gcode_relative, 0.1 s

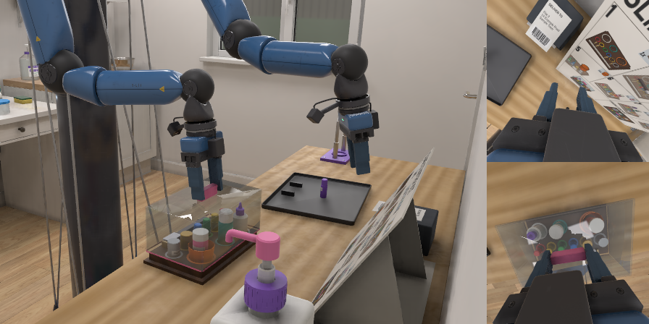R 446 2 150, 13 4 -99, 28 -96 0, 60. L 662 252 214, 13 17 -98, 76 -65 -1, 37. Base. Camera 1193 -606 517, -69 66 -30, 68 73 4

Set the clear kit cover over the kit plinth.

T1 G91 G1 X0.3 Y0.0 Z-3.4 A0.0 B0.0 C0.0 S50.0
